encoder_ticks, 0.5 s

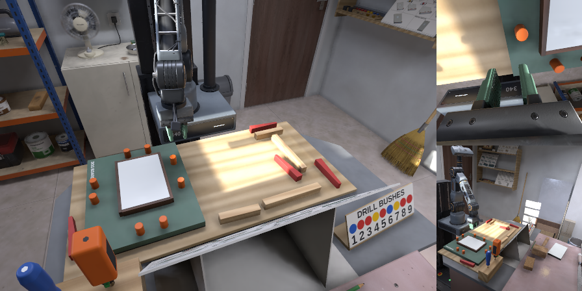R joints 14 -4 145 -1 39 -14, 308 -65 960, 1 -1 -100, 0 -100 1, 31. Torso joints 505. Base. Camera 932 -168 1420, -72 28 -63, 35 94 1
2211,1997,3694,2040,2496,1891,31,505,0,0,2048

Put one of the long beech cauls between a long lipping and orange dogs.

1888,2081,3600,2045,2507,2209,31,505,0,0,2048
